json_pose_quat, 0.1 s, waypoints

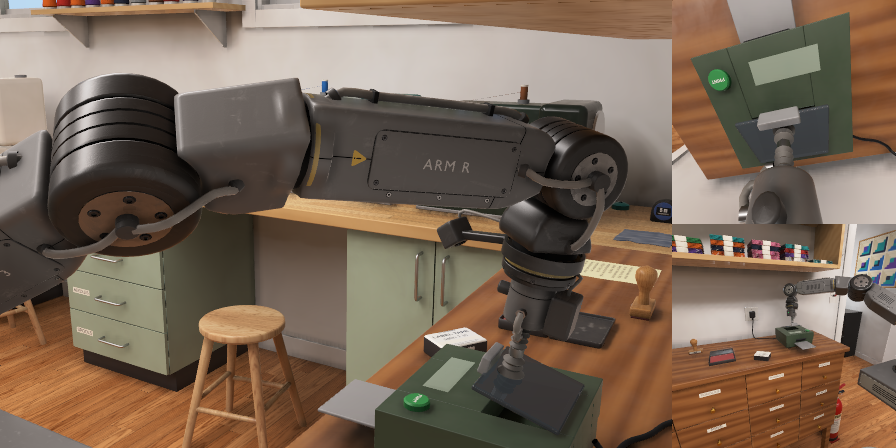R 546 330 105, -18 0 -98, 0 100 1, 40. Base. Camera 711 -262 393, -50 83 -24, 86 51 0
{"arm": {"position": [0.546, 0.330, 0.105], "rotation": [0.088, 0.002, -0.996, -0.002], "gripper": 0.040}, "base": [0.000, 0.000, 0.000]}

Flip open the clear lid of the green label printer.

{"arm": {"position": [0.547, 0.330, 0.113], "rotation": [0.084, 0.002, -0.996, -0.003]}}
